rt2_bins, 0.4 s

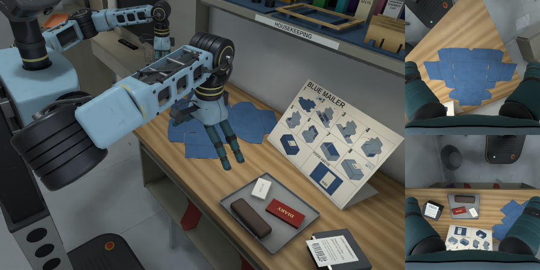R 273 -412 1208, 0 0 -100, 0 100 0, 112, tips 19 -92 114, 19 94 113, -19 94 113, -19 -94 113. L 539 181 1106, 0 0 -100, 61 79 0, 112, tips 19 92 115, 19 -93 114, -19 -93 114, -19 93 114. Base. Camera -80 -808 1642, 52 60 -61, 78 -63 4

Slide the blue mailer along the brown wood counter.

0 129 129 128 128 128 128 0 128 128 128 128 128 128 128 128 128 128 128 128 129 129 127 128 128 128 0 128 128 128 128 128 128 128 128 128 128 128 128 126 126 123
